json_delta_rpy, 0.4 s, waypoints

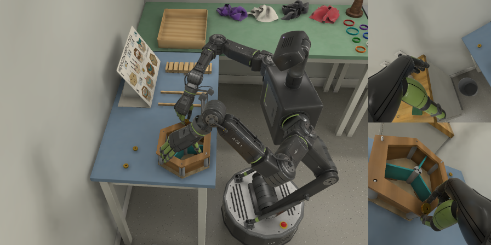R 474 -94 967, 0 1 -100, 65 76 0, 16, tips 15 25 124, 16 66 125, 7 45 65, -10 42 58, -22 41 52. L 523 341 1286, -1 0 -100, -100 0 1, 96, tips 15 12 123, 21 -106 124, 4 -106 125, -13 -107 122, -28 -104 102. Base. Camera 549 1027 2207, -4 -67 -75, -100 9 -3

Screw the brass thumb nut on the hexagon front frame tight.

{"right": {"position": {"x": 0.0, "y": 0.1, "z": 0.1}, "grip": 0.04, "thumb": {"thumb_x": -14.2, "thumb_y": 8.7, "thumb_z": 0.1}, "index": {"index_x": 14.3, "index_y": -9.0, "index_z": 0.2}, "middle": {"middle_x": 0.0, "middle_y": 0.0, "middle_z": 2.8}, "ring": {"ring_x": 0.0, "ring_y": -0.1, "ring_z": 2.3}, "little": {"little_x": 1.0, "little_y": -0.4, "little_z": 1.3}}, "left": {"position": {"x": 0.0, "y": 0.1, "z": 0.0}}}
